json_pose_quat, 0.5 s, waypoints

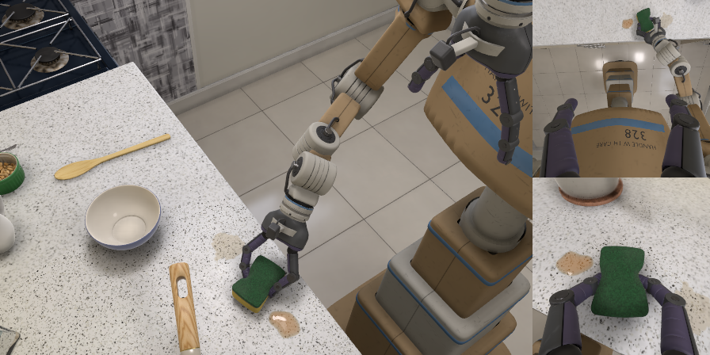R 496 -157 929, 66 25 -71, 35 -94 0, 42, tips 0 -31 146, 0 27 147. L 283 -27 1367, 0 0 -100, 0 -100 0, 126, tips 0 75 146, 0 -74 147. Camera 733 207 1805, -35 -51 -79, -83 56 1
{"right": {"position": [0.496, -0.157, 0.929], "rotation": [0.067, -0.909, -0.164, -0.377], "gripper": 0.042, "thumb": [0.000, -0.031, 0.146], "index": [0.000, 0.027, 0.147]}, "left": {"position": [0.283, -0.027, 1.367], "rotation": [0.001, -1.000, 0.000, 0.001], "gripper": 0.126, "thumb": [0.000, 0.075, 0.146], "index": [0.000, -0.074, 0.147]}}

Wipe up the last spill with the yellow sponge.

{"right": {"position": [0.493, -0.088, 0.927], "rotation": [0.093, -0.895, -0.227, -0.373], "gripper": 0.027, "thumb": [0.000, -0.027, 0.145], "index": [0.000, 0.019, 0.145]}}
